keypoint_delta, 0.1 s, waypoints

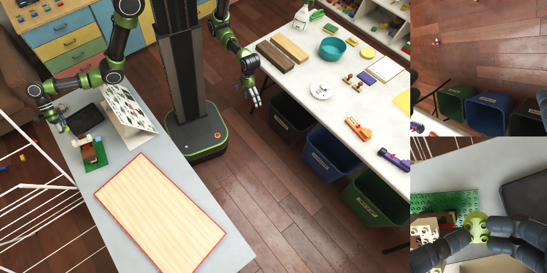R -774 1138 682, 1 100 -2, -42 3 91, 14, tips 0 -16 129, 12 16 131, -12 15 131. L 210 1154 839, 23 84 -50, -35 55 76, 126, tips 0 75 145, 12 -74 147, -12 -73 147. Base. Camera 2107, -3 88 47, 100 3 0

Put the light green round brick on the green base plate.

R487607516493500514504499488t500521485i500483490m500484491 L500500500502501500500500500m500501500 B501500500
